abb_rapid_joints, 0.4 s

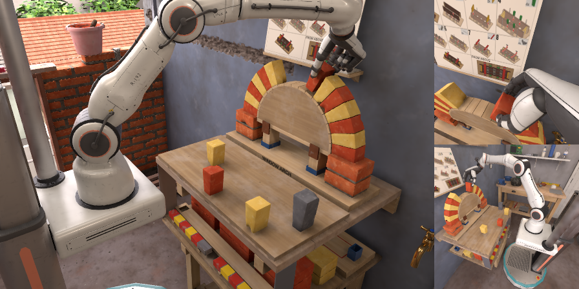R joints 24 34 60 21 74 -46, 785 -113 394, 1 48 -88, 100 -1 1, 50, tips 22 30 177, 34 101 178, 9 101 178, -15 61 79, -31 60 72. Torso joints 538. Base. Camera -155 -823 709, 52 72 -46, 81 -58 -1
MoveAbsJ [23.7,33.8,60.3,21.1,74.0,-46.0], vmax, fine, tool0;
g_MoveTo 49.8;
Set_thumb [21.5,30.3,176.5];
Set_index [33.9,101.3,177.9];
Set_middle [9.2,101.5,178.0];
Set_ring [-14.6,60.9,79.5];
Set_little [-31.1,59.5,72.2];
Set_torso [538.3];
Set_base [0.0,0.0,0.0];

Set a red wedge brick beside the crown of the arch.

MoveAbsJ [24.0,34.3,60.9,21.3,73.1,-46.8], vmax, fine, tool0;
g_MoveTo 34.8;
Set_thumb [24.6,62.5,168.4];
Set_index [32.2,84.5,173.9];
Set_middle [8.4,85.5,173.0];
Set_ring [-15.0,61.4,79.1];
Set_little [-30.4,59.4,72.1];
Set_base [-0.1,-0.1,0.0];
